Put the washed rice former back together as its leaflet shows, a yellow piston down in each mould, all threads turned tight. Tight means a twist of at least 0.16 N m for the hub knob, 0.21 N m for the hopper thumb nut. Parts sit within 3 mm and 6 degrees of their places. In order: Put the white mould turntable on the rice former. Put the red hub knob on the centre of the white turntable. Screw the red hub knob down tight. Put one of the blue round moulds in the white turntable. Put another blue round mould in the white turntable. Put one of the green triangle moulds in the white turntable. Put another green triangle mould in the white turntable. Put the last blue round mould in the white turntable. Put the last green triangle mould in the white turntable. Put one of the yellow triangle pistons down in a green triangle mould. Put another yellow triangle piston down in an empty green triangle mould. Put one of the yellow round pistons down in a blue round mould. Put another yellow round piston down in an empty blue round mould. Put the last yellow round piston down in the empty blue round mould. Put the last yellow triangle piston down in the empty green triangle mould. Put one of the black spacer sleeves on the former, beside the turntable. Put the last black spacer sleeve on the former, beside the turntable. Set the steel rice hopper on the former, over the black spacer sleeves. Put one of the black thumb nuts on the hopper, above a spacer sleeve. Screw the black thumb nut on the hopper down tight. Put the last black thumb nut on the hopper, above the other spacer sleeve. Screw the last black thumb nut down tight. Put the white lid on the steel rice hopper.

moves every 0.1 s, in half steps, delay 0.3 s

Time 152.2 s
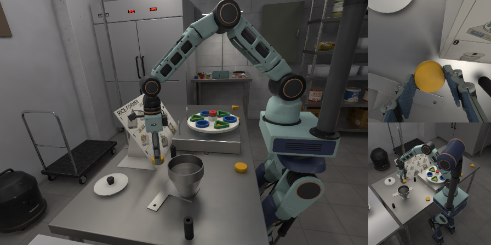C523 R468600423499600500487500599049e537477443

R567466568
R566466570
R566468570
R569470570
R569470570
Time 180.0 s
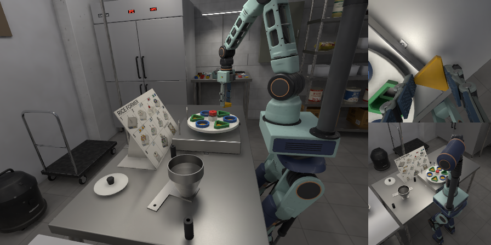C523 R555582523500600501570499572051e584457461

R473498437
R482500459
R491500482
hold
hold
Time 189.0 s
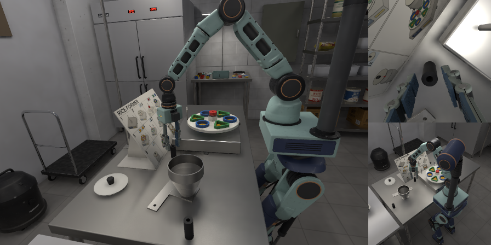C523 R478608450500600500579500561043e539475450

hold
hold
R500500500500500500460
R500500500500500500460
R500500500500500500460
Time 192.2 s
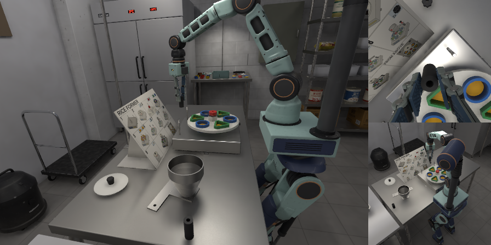C523 R492568515500600499570501572026e560467471

R500500500
hold
hold
R505500503
R510500507
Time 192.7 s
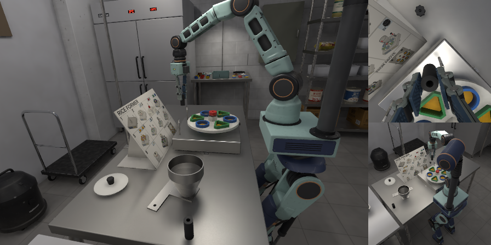C523 R493568519500600500569500573026e560467471

R518502513
R526504515
R523506513
R513510509
R507514505
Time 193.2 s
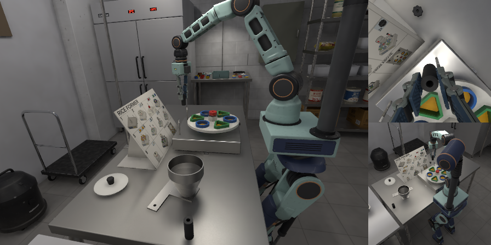C523 R496568521500600500569500573026e562466472

R503518502
R500524500
R500532500
R500544500
R500550500
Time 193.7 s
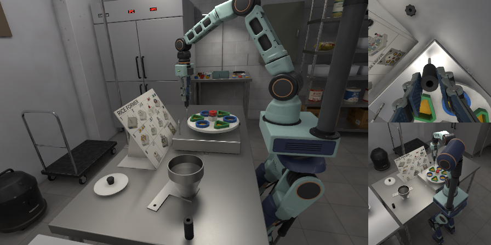C523 R499572523500600500569500573026e562467473

R500552500
R500554500
R500550500
R500542500
R500530500
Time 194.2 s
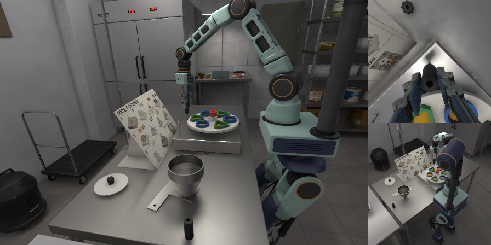C523 R499585523500600500569500573026e558471476

R500518500
hold
hold
R500502500499500502512
hold
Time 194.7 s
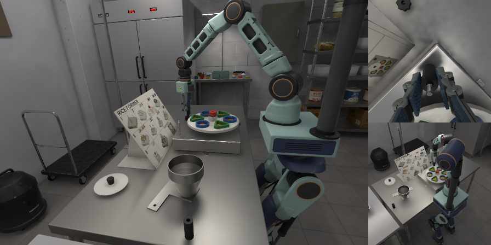C523 R499593523500600500569500573025e555473478

R500502500500500500500
hold
hold
hold
R500486500
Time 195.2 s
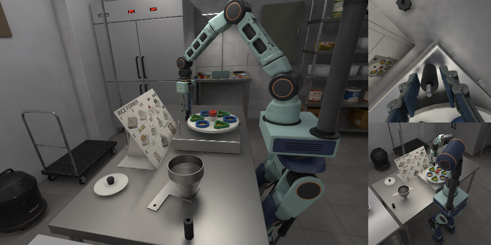C523 R499594523500600500569500573037e555473478

R498470499
R498450499
R501436496
R499438480498498499500
R498450457498496499500
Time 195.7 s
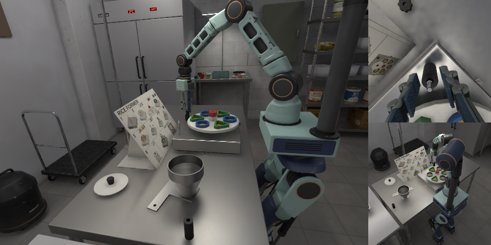C523 R498587523500600500569500573037e557471476

R497472430500492500500
R497488410500490500500
R496496400500490500500
R497500396500490500500
R495500395500490500500
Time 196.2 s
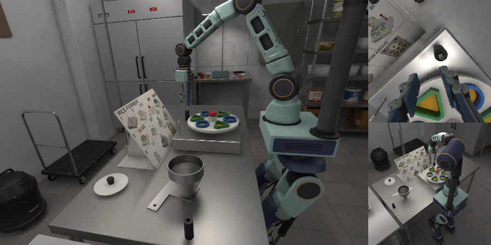C523 R498576509499600500565500576037e563464467

R495500395498488499503
R495502392498488499500
R495502395498490499500
R497502396498490499500
R497504396498488499500
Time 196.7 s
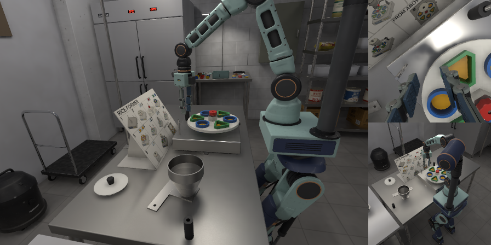C523 R497576480499600500557500582040e568460456

R495508395500488500500
R495508395500490500500
R495508395498490499500
R496508397497488501500
R496508397497488501500
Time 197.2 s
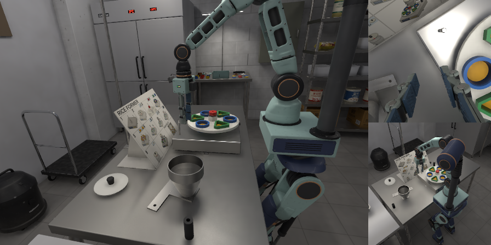C523 R495578450500600501548499588040e568459448

R495508395500490500500
R494508396500490500500e475508483
R495508395497488501503
R495508395497490501500
R495508395500490500500
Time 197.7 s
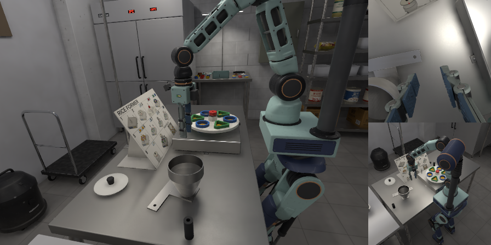C523 R494580422500600501539499592040e563460442

R495508395500488500500
R495508395497488501500
R496508397497490501500
R495508395499490502500
R495510395499490502500
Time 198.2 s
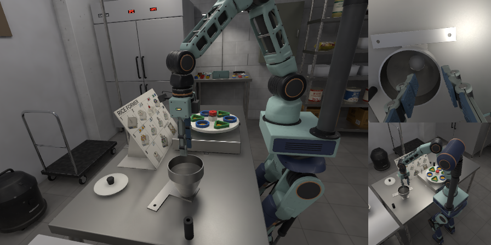C523 R493582390500600500528500596043e554465434

R496514397500488500500
R495528402498490499500
R496542407497490501500
R497552417499492502500
R497556427499492502500
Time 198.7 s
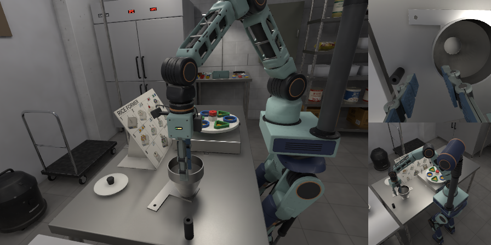C523 R492586365501600501519499598043e545474420

R496546446
R497530466497496501500
R499512484
hold
hold
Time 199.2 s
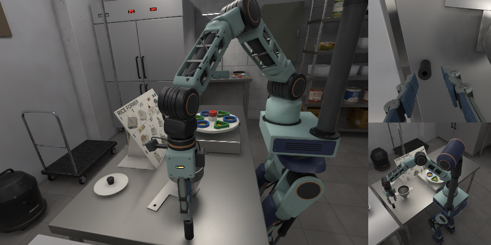C523 R491599348501600501513499599043e538485408

hold
hold
R501508498
R504518498
R504528498e490512498
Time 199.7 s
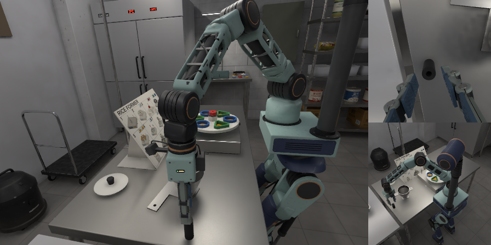C523 R491599347500600500513500599043e537486408

R501534498e488516496
R500536500e490516493
R500534500e493514493
R503526499e493510495
R503518499e495508497
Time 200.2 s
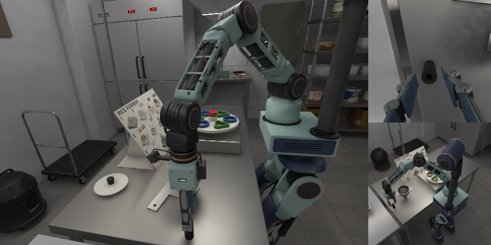C523 R491607347500600500513500599043e535489406

R500506500
R500502500
R500500500500500500460
R500500500500500500460
R500500500500500500460
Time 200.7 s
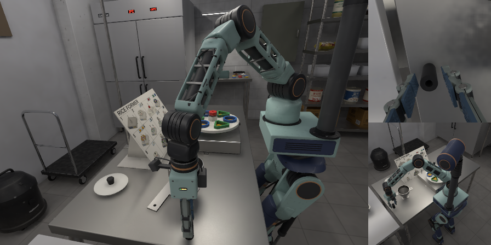C523 R491611347500600500513500599043e534491405

R500500500500500500464
hold
hold
hold
hold
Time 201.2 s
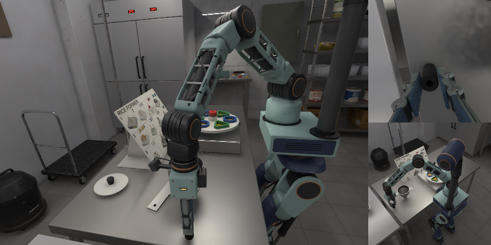C523 R491611347500600500513500599027e534491405

R500488500
R501472503
R500450514
R497434529
R496424548500502500500
R497422561
R495420570
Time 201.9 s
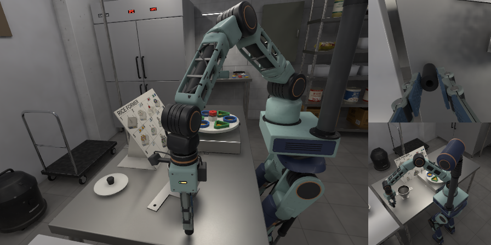C523 R491603349500600500513500599027e537485409

R494424571501502498500
R494436576
R495448581501502498500
R493464590
R493478598503502499500
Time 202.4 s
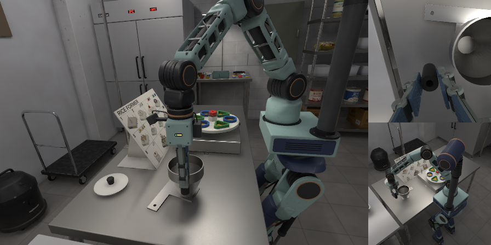C523 R490582366500600499514501599027e547471424

R493488602503504499500
R493490602
R493492605500502500500
R494492603500502500500
R493490605
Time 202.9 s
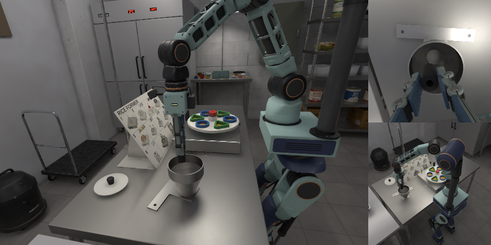C523 R488574392500600500517500599027e556464436

R491490604501504498500
R492492606
R493492605
R493492602502502501500
R493490602502504501500e508498530
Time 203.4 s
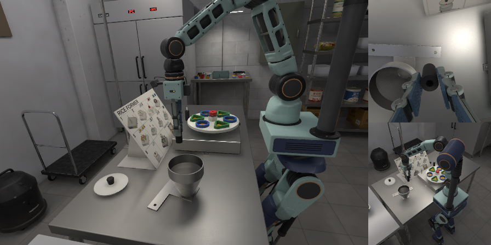C523 R486572424500600499519501598027e562461444

R494492603e504502532
R493492605501502498500
R492492599
R493492590502502501500
R497494568
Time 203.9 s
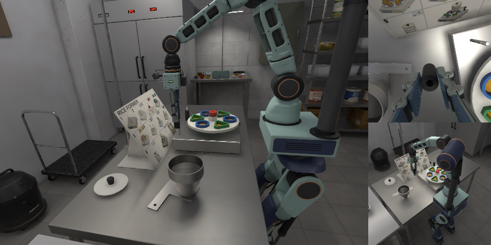C523 R485570450500600499521501598027e564461452

R498496545500502500500
R498498520
hold
hold
hold
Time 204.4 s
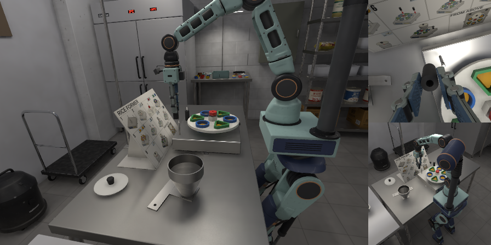C523 R484568469500600499523501597027e563462457

R503500507502500501500
R506500512
R512502518503500499500
R514504522
R512508518
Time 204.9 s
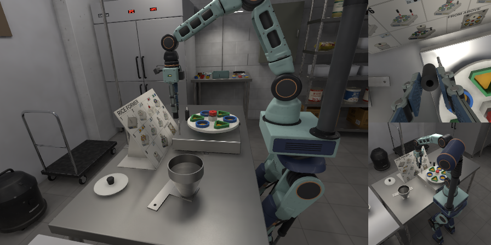C523 R484568470500600500523500597027e564462457

R506512512
R502516504
R500518500
R500524500502500501500
R500534500
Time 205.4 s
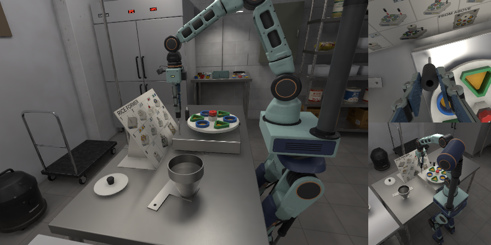C523 R487570474500600501523499597027e564462458

R500542500
R500548500
R500552500
R500552500
R500548500
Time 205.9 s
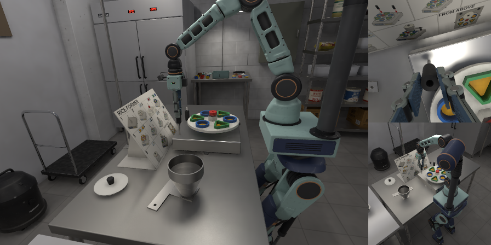C523 R487579474500600502523499597027e560464459

R500542500
R500530500
R500516500
R500506500
hold
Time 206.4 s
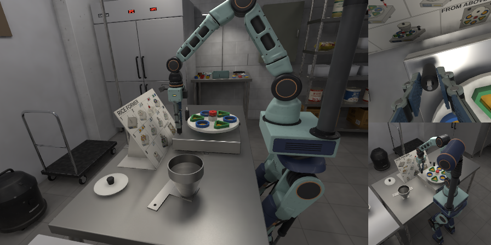C523 R487592474500600501523499597027e554467461

hold
R500502500500500500510
hold
hold
hold
hold
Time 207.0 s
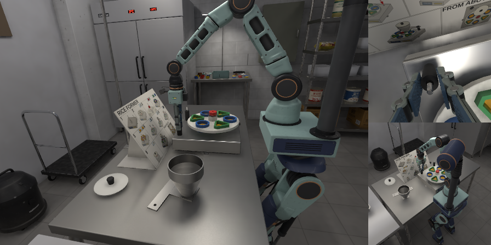C523 R487593474500600502523499597030e554468462

hold
hold
R500488500
R500472500
R500450500
R501436498500500500506
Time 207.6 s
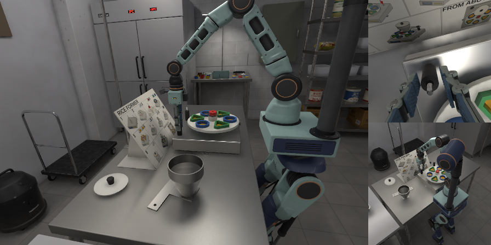C523 R487593474500600502523498597037e554467461

R500436486500494500500
R502450470498486499520
R503470451498478499500
R504488435500472500525
R505496423500466500500
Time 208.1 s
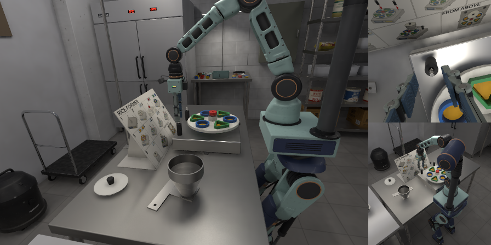C523 R487578471500600501518499598049e562463458

R505500419500464500526
R504500420500464500500
R504500420498464499525
R504500420498466499500
R505500419498466499519
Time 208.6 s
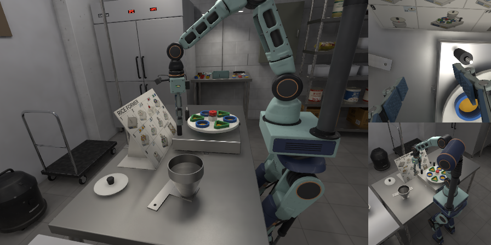C523 R488576450499600501486498599090e564461452

R505502419500466500500
R504506420500464500510
R504510420498464499500
R504510420498464499506
R504512420498464499500e476510493
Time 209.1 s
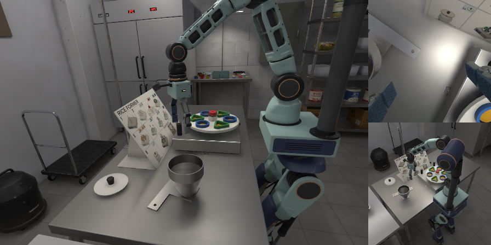C523 R489577428499600501454499589120e562461447

R505512419497466501506e474512492
R504514420499466502500
R505512419500464500505
R504512420498466499500
R504510427498468499500
